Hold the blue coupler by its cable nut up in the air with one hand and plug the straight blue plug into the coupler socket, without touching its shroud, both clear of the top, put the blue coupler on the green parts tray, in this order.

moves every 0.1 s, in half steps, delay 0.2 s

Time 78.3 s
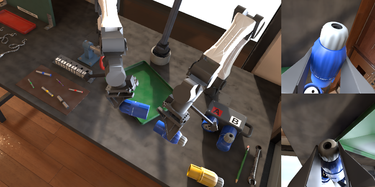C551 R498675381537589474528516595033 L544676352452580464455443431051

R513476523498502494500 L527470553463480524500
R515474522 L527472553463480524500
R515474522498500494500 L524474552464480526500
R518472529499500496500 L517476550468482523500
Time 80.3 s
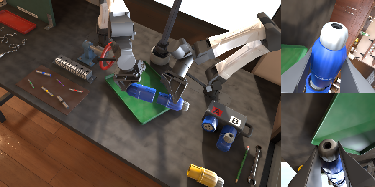C551 R503671397538590480531508595033 L546670383452545425491412453051

hold
L494488499498498504500
hold
hold
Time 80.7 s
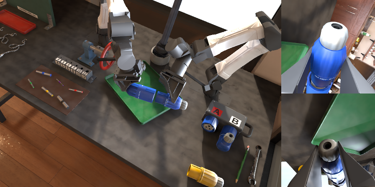C551 R503671397538590480531508595033 L545671384452546425491413452051

L492490499500500503500
L487492500
L484494503502500503500
L487494500
L486490501
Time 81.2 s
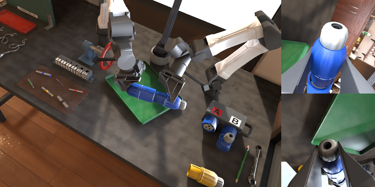C551 R503671397538590480531508595033 L544671384452547426490413452051

L487486500
L486486501497498505500
L484486503
L483486501
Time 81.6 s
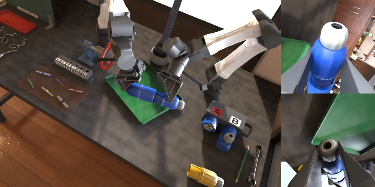C551 R503671397538590480531508595033 L542671385452548427490414450051

L483486501
hold
hold
hold
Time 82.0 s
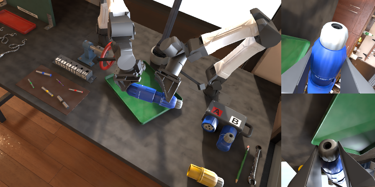C551 R503671397538590480531508595033 L540671385452547426490413451051

R539474482488494484500 L467480513503504516500
R570466469480486472500 L442474526507512528500
R595452462473480463500 L418466538514520537500
R625438454467472452500 L390456552520528548500
R658420451461462439500 L361442570526538558500
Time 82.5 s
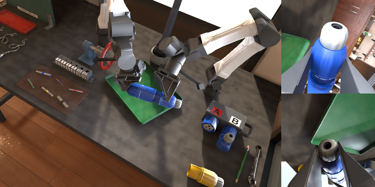C551 R504671397539590480531508595033 L539671386451547426491413451051

R692400449454454427500 L337424587532548569500
R729376450447442412500 L313398609539560584500
R767352453439430398500 L288370632543574599500
R800324459433416384500 L260340658549588612500
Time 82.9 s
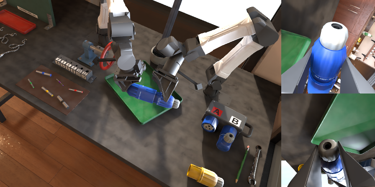C551 R505671396540589479531509595033 L536672386450546427493414450051

R835296467426402372500 L236312686554600626500
R864268481420388359500 L216280712559612637500
R887244490416378350500 L202254733562622648500
R883240496415378353500 L212252733562622648500
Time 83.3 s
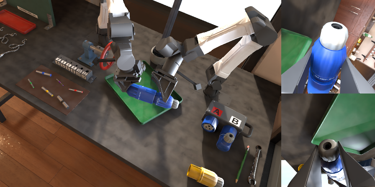C551 R506671395542588478530510595033 L535672387449546427494414450051

R500500500500500500500 L500498500500500500500
hold
L495504494
hold
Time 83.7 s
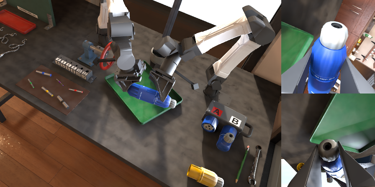C551 R507670395543587478529510595033 L532672388448546428496415448051

hold
R495500504501506489500 L500504490495506497500
R474514526511516494500 L510512487491508489500
R477520544515522490500 L505512493497514487500
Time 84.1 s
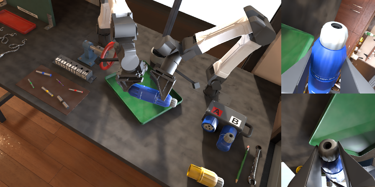C551 R505672397537591480531508595033 L535673387451548427492414449051

R484516551516524485500 L496506501500518487500
R492510547515520483500 L489500506504518492500
R500506538512516483500 L486498508503516495500
R509502531509514483500 L482494509503516498500
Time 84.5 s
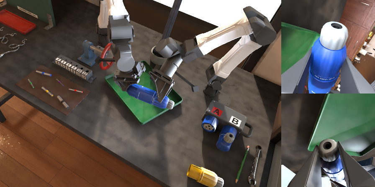C551 R504676402541589481541501591033 L533676389446553435482417447051

R515500529508514478500 L477492513506520498500
R519502536511518476500 L474496518508524494500
R521504545514522473500 L469500522511530491500
R522506549516524472500 L466502522511532491500
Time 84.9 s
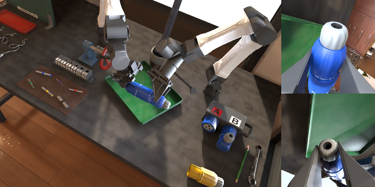C551 R503679408546587482550491586033 L530678391441559446472421445051

R523506551515524470500 L465506523511534491500
R527510556517526471500 L463512527512536490500
R532536587535528467500 L463536547522544483500
R534566613552528466500 L467564570527554476500
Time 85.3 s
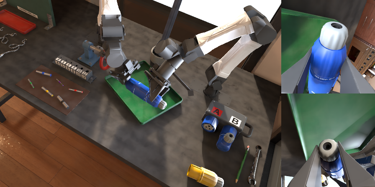C551 R504680414552583478561482577033 L527679393438566458459427445051

R542594633568524463500 L470590591532562472500
R500500500500500500500 L500500500500500500500
R502506503504496502500
hold
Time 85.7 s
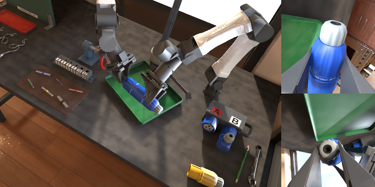C551 R502673409555572457569490572034 L522676387435563457463425446051

hold
R510520515
hold
R505516503509494495500 L500502516501506494500
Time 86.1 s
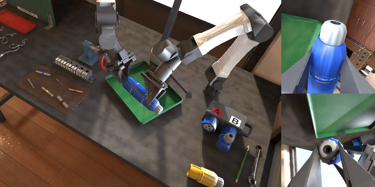C551 R501671408554572456568494574034 L523675386437562453465424445051

R507518497510484490500 L502500522504498492500
R510518490506476485500 L505496522503490488500
R509516485503470482500 L505488519500486487500
R509512483502468480500 L507482518500482487500
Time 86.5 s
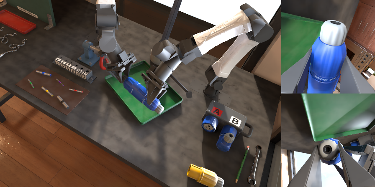C551 R502673409557573461565489575033 L525677388441566454464427441051

R509510483505466481500 L507482518500480487500
R511514488507466479500 L507486522501478489500
R515518496509468480500 L512494528501478492500
R521522507513468482500 L514502537504478492500
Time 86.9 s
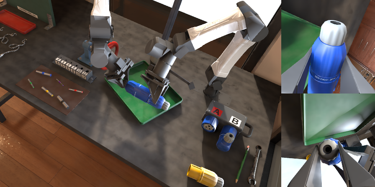C551 R503677406570567477547481586033 L530679391459575448467435432051

R527524514519468485500 L518508545507476492500
R529526520520470487500 L517512547507478492500
R528528526521474488500 L520514551506478495500
R527526527521476491500 L517512547505482496500
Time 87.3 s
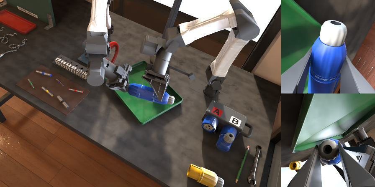C551 R506683406578562498524472593033 L536682398477582448477443421051

R523524525522480493500 L514510540503486498500
R516516520518488493500 L507502522499492498500
L498494507
hold
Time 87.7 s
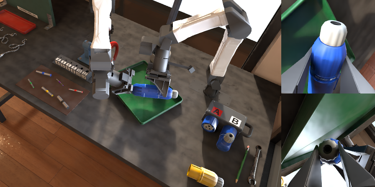C551 R509688410579559517507464593033 L542687408488587453488452413051

hold
L488488489
R500494503504504502500 L488494484484506505500
R493492498498504507500 L485500478479506509500
R490496498498504507500 L484504477479506509500
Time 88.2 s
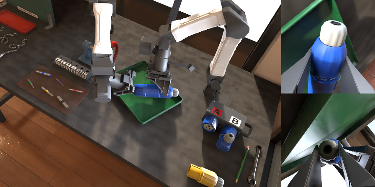C551 R510690411579558522503462592033 L543689411491589455492454411051

R494500502501504504500 L488504482481506505500
R499506508 L492502486
R502508512508504501500 L493498488
R502502512510504500500
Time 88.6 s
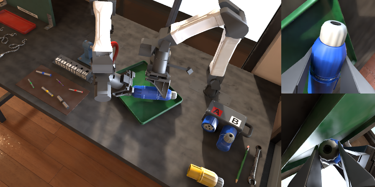C551 R508691409576563518504467594033 L541691409487586450495449414051

R498498510
L494488487
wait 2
R498502510508504501500 L494490489490506500500
R495506509508502504500 L494490492
R495506509
R493506508508504504514 L494488489491506502514
hold
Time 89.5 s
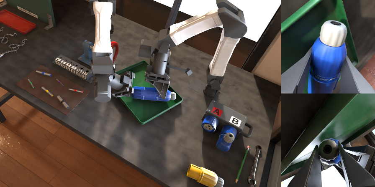C551 R508693409575563518504467594033 L541693410487585450495449414051

L495490491
hold
hold
hold
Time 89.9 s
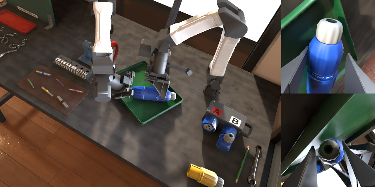C551 R508692410575563518506466594047 L541692409486585449494447415065

hold
hold
hold
hold
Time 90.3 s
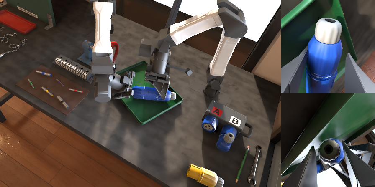C551 R508692410575563518506466594047 L541692409486584448494447416065

R487476493502506506500 L499470511494504502500
R478448479499510508508 L500444526493506503508
R477422468490516510500 L508420529
R481408467483520511500 L519410523
R486402473480522511500 L527406514
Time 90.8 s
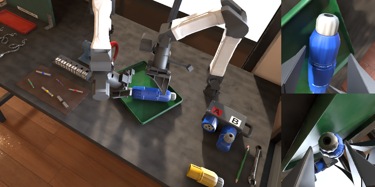C551 R506687407574566515511466594055 L541686412484583446492445417073

R488408479481520508500 L526412507
R493440488487514506500 L518440501
R496472495 L509472498
hold
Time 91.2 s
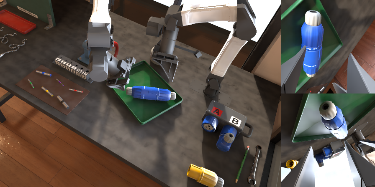C551 R503670403570571498525478594055 L546669415484583446492445417073

L499494498
hold
hold
hold
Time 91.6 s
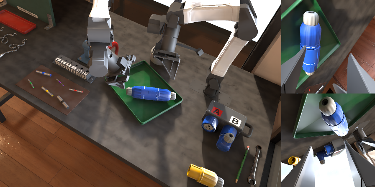C551 R503669402570571496527479594055 L546668415484583446492444417073

hold
hold
hold
hold
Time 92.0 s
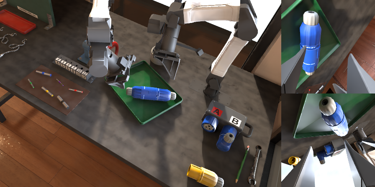C551 R503669402570571496526479594055 L546668415484583446492445417073

hold
hold
hold
hold
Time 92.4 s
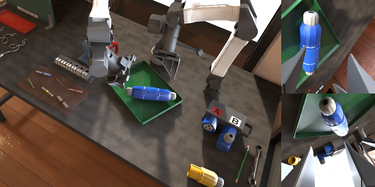C551 R503669402570571496526479594055 L546668415484583446492445417073

hold
hold
hold
hold
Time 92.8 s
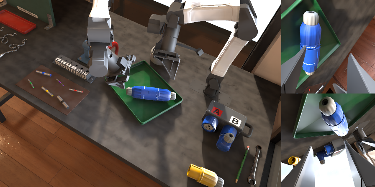C551 R503669402570571496526479594055 L546668415484583446492445417073

done
